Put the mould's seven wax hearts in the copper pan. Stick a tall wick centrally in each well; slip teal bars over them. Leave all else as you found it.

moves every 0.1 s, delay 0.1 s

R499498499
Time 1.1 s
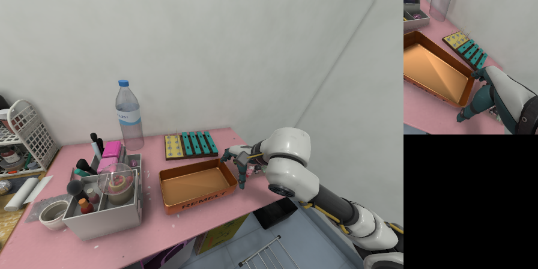C534 R540590328500600500461500592096t515488623i521606624m504606625r487607622l472604602e614578271 E476516

E509500
E530500
E562500
E596500
E625500
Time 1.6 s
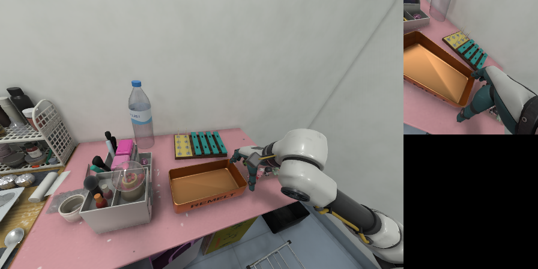C535 R549590324500600500470500595096t515488623i521606624m504606625r487607622l472604602e618578260 E481516

E644500
E650500
E646500
E628500
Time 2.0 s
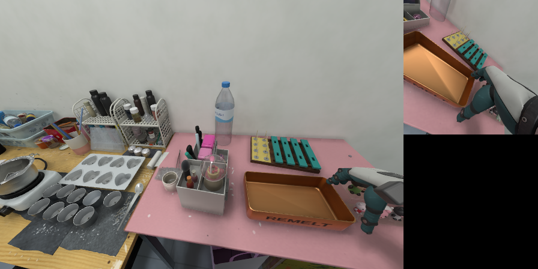C536 R592590286500600500522500598096t515488623i521606624m504606625r487607622l472604602e620578197 E513516

E600500
E563500
hold
hold
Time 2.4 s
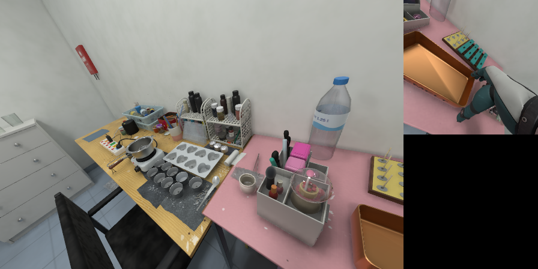C531 R609591239500600500562500578096t515488623i521606624m504606625r487607622l472604602e595579147 E540516

hold
hold
hold
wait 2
E489502
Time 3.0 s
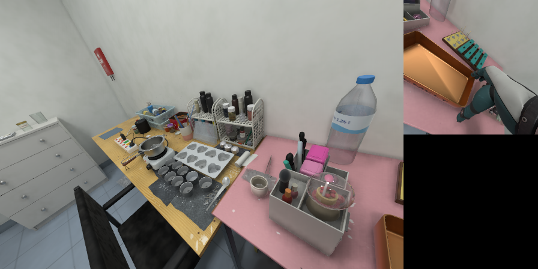C530 R609592235500600500566500576096t515488623i521606624m504606625r487607622l472604602e591580143 E543516

E467508
E436516
E403524
E374531
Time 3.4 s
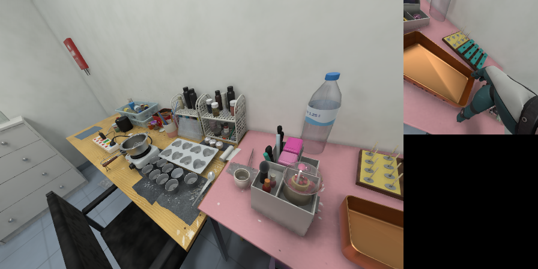C534 R607590251500600500554500584096t515488623i521606624m504606625r487607622l472604602e603578158 E534518

E353536
E342540
E340540
E348538
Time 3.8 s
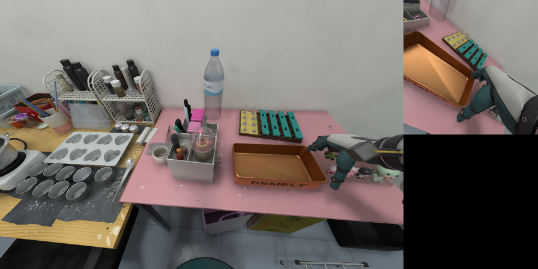C547 R576585307500600500499500600096t515488623i521606624m504606625r487607622l472604602e623573226 E499527

E367533
E394526
E427518
hold
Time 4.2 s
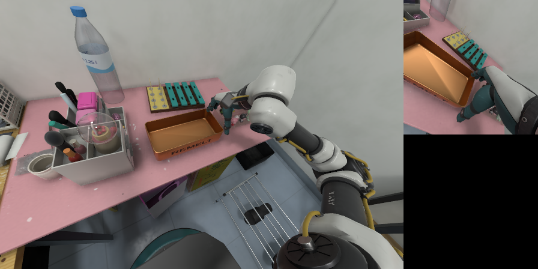C551 R525584335500600500449500586096t515488623i521606624m504606625r487607622l472604602e606572289 E468535

hold
hold
hold
hold
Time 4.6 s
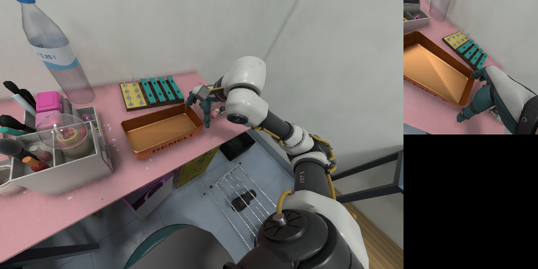C551 R515584338500600500441500581096t515488623i521606624m504606625r487607622l472604602e600572299 E462536

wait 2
Rt515489496i500501500m500513497r499509497l500492504
Rt515482492i501491503m500515496l498489506
Rt515482490i502485504m500515495l496487506
Rt515489491i503485503m500512495l497487505
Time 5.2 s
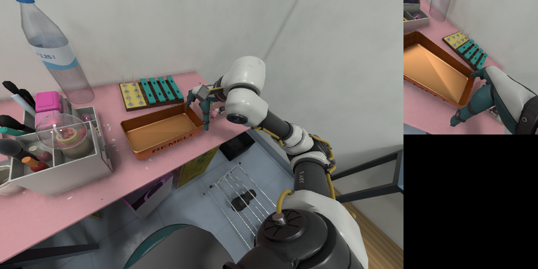C551 R515584338500600500441500581096t528476618i522601626m504619622r487615619l470596607e600572299 E462536

Rt514494493i503485502m500509496l498486504
Ri502484501m500507498l499486503
Rt506499499i500485500m500505499l500486502
Rt505500499i499485499m500504499l502487501
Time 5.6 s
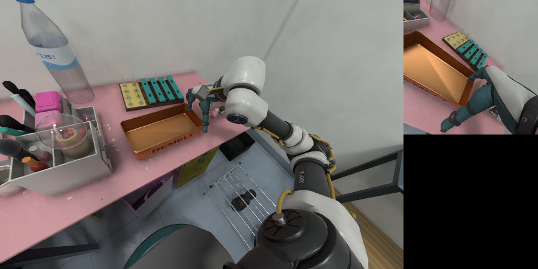C551 R515584338500600500441500581096t544468610i525580629m504631618r487615619l467578612e600572299 E462536

Rt507498497i498485498m500505498l504487500
Rt515497492i498485497l505488499
Rt518500491i498486496l505488498
Rt516500492i498486495l505488497
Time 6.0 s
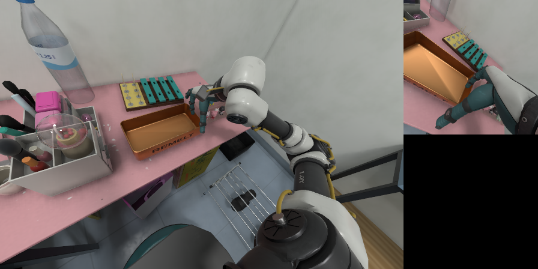C551 R515584338500600500441500581096t557469607i523560626m504636616r487615619l472561612e600572299 E462536

Rt512501494i498486495l504488497
Rt510502495i498487494l504489496
R499497500t505500497i499494497l502495498
R498490503500499501500t504500497i500497498l502495498e486518506
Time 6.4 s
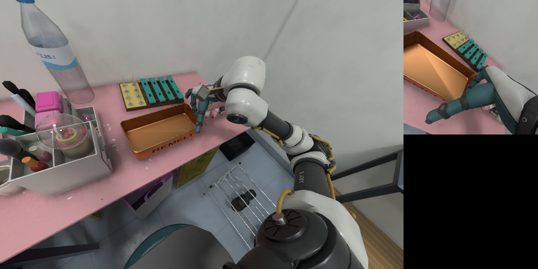C551 R515584338500600500441500581096t573471599i520543619m504637616r487615619l477546608e600572299 E462536

R497483509500499502500t503499497i500498498l502495498
R493476520500497504500t504499496l502495497
R491473531500495506500t504500496i500498498l502495497
R489470539500493508500t505501496i500498498l502496497
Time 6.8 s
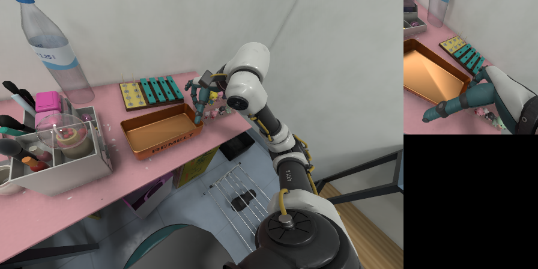C551 R513577344496600499439498579096t578472596i520540617m504637616r487615619l480541605e590581303 E462536

R490469543500493508500t503500498i500498498l502496497
R490468543500493508500t502500499i499498498
R490466542500493509500t501500499i499498498l501498498
R491465540501493509500t503498496l501498498
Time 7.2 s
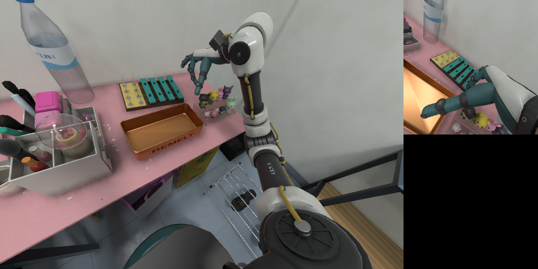C551 R509565361485599497432491573096t582475595i520538615m504637616r487615619l482536602e570585312 E462536

R492462539501494508500t503499496i499499498
R492459536501494508500l501498498
R493457533500495507500t504499495i500499498
R495455531500495507500t502500498i499499498
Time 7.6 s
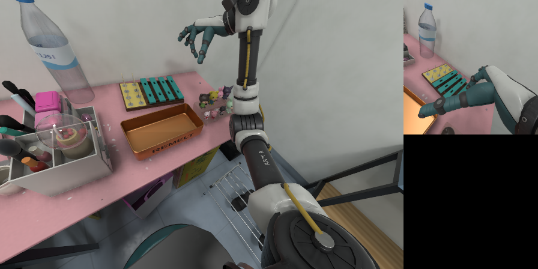C551 R505550376473596495427483566096t586474591i519536612m504637616r487615619l483534599e553575320 E462536

R496453529501495507500t502500498i499499498l500499499
R497452525501496506500t504501497i500499498
R498452521501497505500i499499498l500499499
R499459514501498504500t504500496i500499498
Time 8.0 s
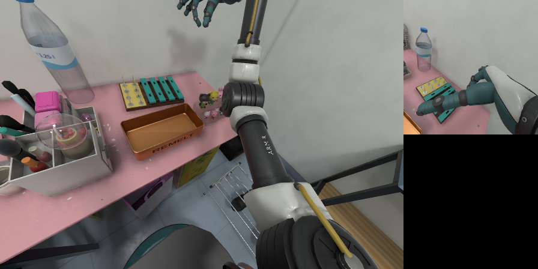C551 R502529389465593491424476560091t592479589i518535609m504637616r487615619l483533598e538547324 E462536

R500468509501499503500t503497494i500499498l500500499
R501481505t503496494i500499498
R501491501i500499498l501500499
Rt500496496i500499498l501499498
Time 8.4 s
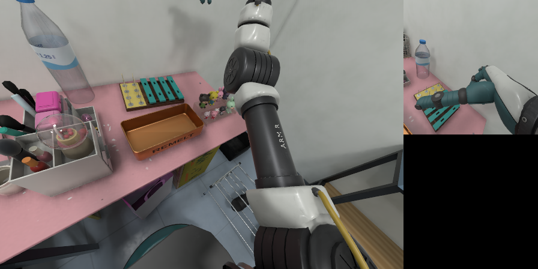C551 R502521392462592491423474559088t596482586i518534607m504637616r487615619l483533597e536534323 E462536

Rt500495497i500499498
Rt499495497i500499498l500499498
Rt499496498i500499498l500499498
Rt499495497i500499498l500499498
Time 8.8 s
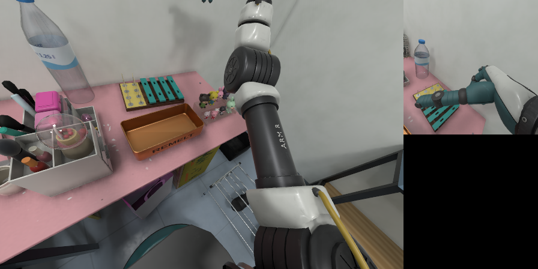C551 R503521392462592492424474559089t596480585i518532604m504637616r487615619l484531594e536534322 E462536

R500498496i500499498l501499498
R500497496t500499499i500499498l501499498
R500497496i500499498
Rl500499498
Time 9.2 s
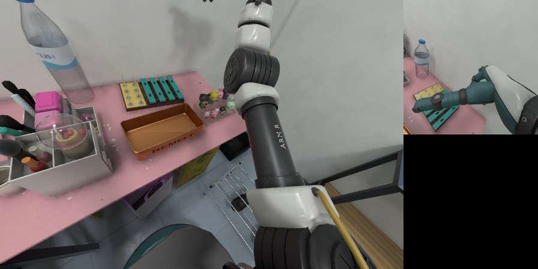C551 R503521392462592492424474559092t595477582i518531602m504637616r487615619l484530592e536534323 E462536

Ri501499498
Rl500499498
Ri501500498
Ri500500498l500499498 B499500506
B497499518
Ri500499498 B495499533
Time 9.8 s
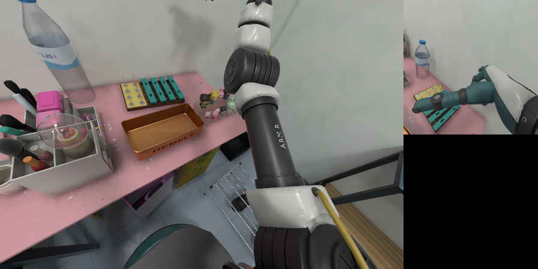C551 R503521392462592492424474559092t595477582i519530598m504637616r487615619l484528589e537534322 E462536

Rl500500499 B493498547
Ri500500498l500500499 B491498557
Rl500500498 B490497567
Ri500500498 B489497572
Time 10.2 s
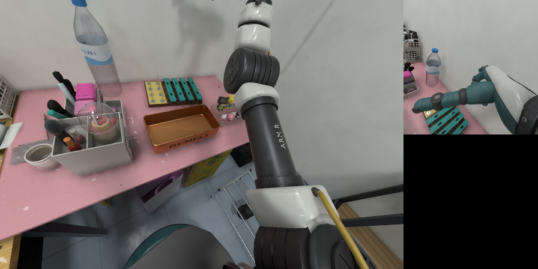C551 R503521392462592492424474559091t595477582i519530596m504637616r487615619l484528587e536534323 E462536

Ri500500498l501500498 B488496577
Rl501500498 B488496578
Ri500500498 B489496575
Ri500500498l500499498 B490497569
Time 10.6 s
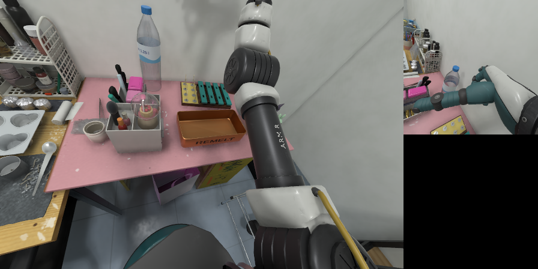C551 R503521392462592492424474559091t595477582i519530594m504637616r487615619l485528585e539534323 E462536

Ri500500498l500499498 B490498562
Ri500500498 B492498551
Ri500500498l500500498 B494498539
Ri500500498 B496499525
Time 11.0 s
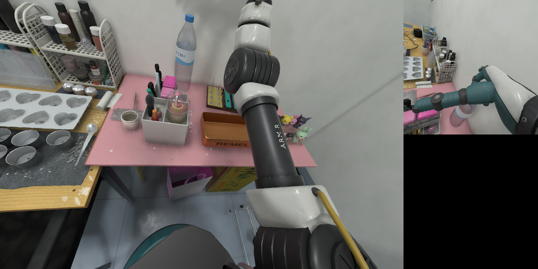C551 R503521392462592492424474559091t595477582i519530591m504637616r487615619l485527582e538534323 E462536

Ri500500498 B498500512
Ri500500498l500500498 B501502509
Ri500500498 B502505518
Ri500500498 B503509533
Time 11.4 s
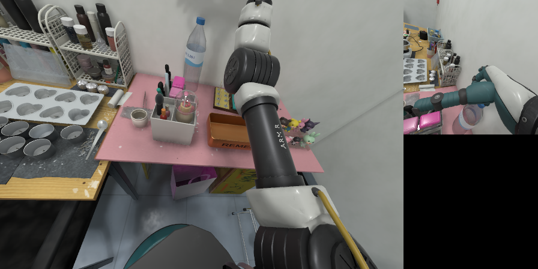C551 R503521392462592492424474559091t595477582i519530588m504637616r487615619l485527580e536534323 E462536

Ri500500498l500500498 B504512547
Ri500500498 B505515558
Ri500500498l500500498 B505517567
Ri500500498l500500498 B505519573
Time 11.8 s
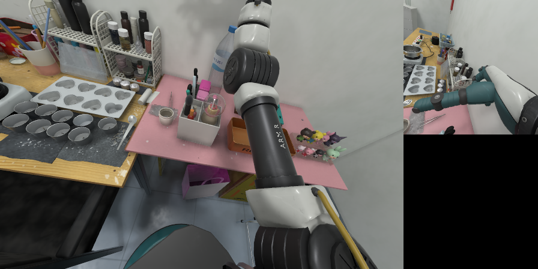C551 R502521391462592492424474559091t595477582i519530586m504637616r487615619l485527578e539534322 E462536

B505520577
Ri500500498l500500498 B505521578
B505519574
Rl500500498 B505518570
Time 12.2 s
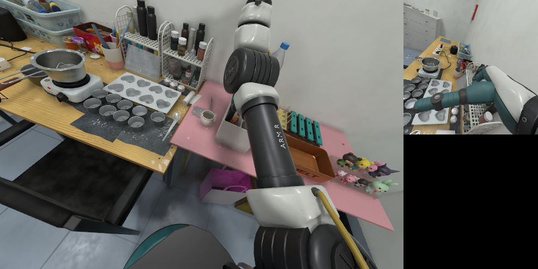C551 R502521391462592492424474559091t595477582i519530583m504637616r487615619l485527575e541534322 E462536

Ri500501499 B505516562
Ri500501499 B504513552
Ri500501499l500500499 B503510539
Ri500500498l500500499 B502506525
